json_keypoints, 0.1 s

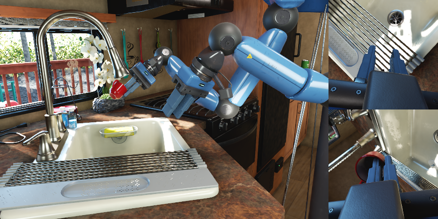R 439 -642 160, 81 -20 -55, -43 45 -79, 8. L 549 -328 160, 19 -55 -81, -94 14 -32, 28. Camera 1082 91 339, -74 -62 -25, -64 77 -2
{"right": {"points": [342.3, -618.7, 226.0, 445.5, -648.6, 170.8, 433.4, -636.0, 148.5]}, "left": {"points": [525.9, -261.9, 257.4, 526.2, -324.6, 152.2, 571.7, -331.3, 167.5]}}

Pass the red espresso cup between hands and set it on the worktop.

{"right": {"points": [330.9, -589.6, 216.0, 430.6, -615.1, 153.6, 420.4, -608.6, 137.7]}, "left": {"points": [520.6, -273.3, 261.0, 520.2, -337.3, 156.6, 564.1, -347.7, 174.0]}}
